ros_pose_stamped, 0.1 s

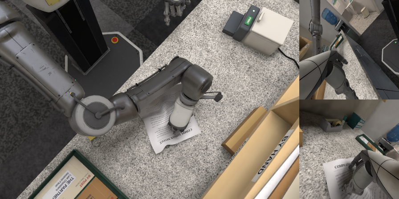R 624 -67 19, 0 -2 -100, 25 -97 2, 35, tips 13 15 134, 16 86 135, 7 47 81, -10 44 71. L 348 234 126, 26 -1 -96, -6 100 -2, 73, tips 9 10 133, 17 -112 134, 6 -47 80, -11 -43 72. Camera 623 -233 953, -15 17 -97, 75 66 -1
right_pose: {position: {x: 0.6240, y: -0.0674, z: 0.0186}, orientation: {x: 0.992, y: 0.125, z: 0.001, w: 0.009}}
right_gripper: {position: 0.0355}
right_thumb: {thumb_x: 0.0128, thumb_y: 0.0152, thumb_z: 0.1340}
right_index: {index_x: 0.0161, index_y: 0.0865, index_z: 0.1354}
right_middle: {middle_x: 0.0071, middle_y: 0.0473, middle_z: 0.0806}
right_ring: {ring_x: -0.0104, ring_y: 0.0435, ring_z: 0.0714}
left_pose: {position: {x: 0.3480, y: 0.2335, z: 0.1264}, orientation: {x: -0.030, y: 0.991, z: -0.008, w: 0.133}}
left_gripper: {position: 0.0734}
left_thumb: {thumb_x: 0.0088, thumb_y: 0.0100, thumb_z: 0.1331}
left_index: {index_x: 0.0166, index_y: -0.1124, index_z: 0.1340}
left_middle: {middle_x: 0.0062, middle_y: -0.0469, middle_z: 0.0804}
left_ring: {ring_x: -0.0106, ring_y: -0.0432, ring_z: 0.0716}

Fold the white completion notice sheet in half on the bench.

right_pose: {position: {x: 0.6238, y: -0.0676, z: 0.0158}, orientation: {x: 0.992, y: 0.125, z: 0.002, w: 0.010}}
right_gripper: {position: 0.0352}
right_thumb: {thumb_x: 0.0132, thumb_y: 0.0152, thumb_z: 0.1340}
right_index: {index_x: 0.0163, index_y: 0.0868, index_z: 0.1354}
right_middle: {middle_x: 0.0070, middle_y: 0.0475, middle_z: 0.0798}
right_ring: {ring_x: -0.0110, ring_y: 0.0435, ring_z: 0.0714}
left_gripper: {position: 0.0735}
left_thumb: {thumb_x: 0.0088, thumb_y: 0.0105, thumb_z: 0.1326}
left_index: {index_x: 0.0166, index_y: -0.1122, index_z: 0.1341}
left_middle: {middle_x: 0.0062, middle_y: -0.0469, middle_z: 0.0803}
left_ring: {ring_x: -0.0110, ring_y: -0.0435, ring_z: 0.0720}
